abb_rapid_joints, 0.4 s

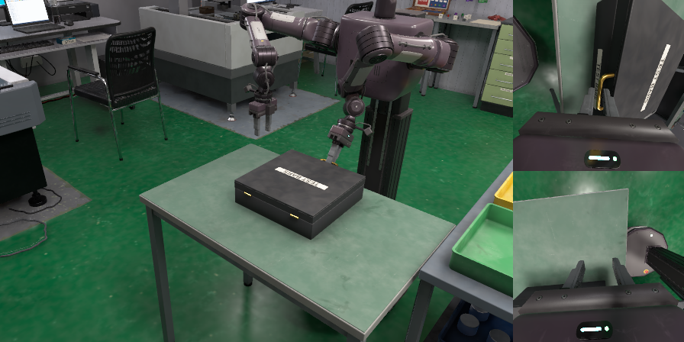R joints 116 64 -128 124 -72 1 57, 379 -276 130, 0 0 -100, -100 0 0, 52. L joints 105 -16 -127 125 -74 -34 144, 333 11 80, 56 -1 -83, 83 3 56, 16. Torso joints 711. Base. Camera 1538 732 797, -65 -58 -48, -67 74 1
T_ROB_R: MoveAbsJ [116.1,64.0,-128.5,124.3,-71.6,0.7,56.8], vmax, fine, tool0;
T_ROB_R: g_MoveTo 51.6;
T_ROB_L: MoveAbsJ [105.3,-15.6,-127.4,125.3,-73.6,-33.6,143.8], vmax, fine, tool0;
T_ROB_L: g_MoveTo 15.5;
Set_torso [710.9];
Set_base [0.0,0.0,0.0];

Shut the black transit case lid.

T_ROB_R: MoveAbsJ [116.0,63.9,-128.5,124.2,-71.5,0.6,56.8], vmax, fine, tool0;
T_ROB_L: MoveAbsJ [100.6,-11.6,-124.7,124.7,-78.4,-35.5,141.1], vmax, fine, tool0;
T_ROB_L: g_MoveTo 18.5;
Set_torso [711.7];
Set_base [0.1,0.0,0.0];
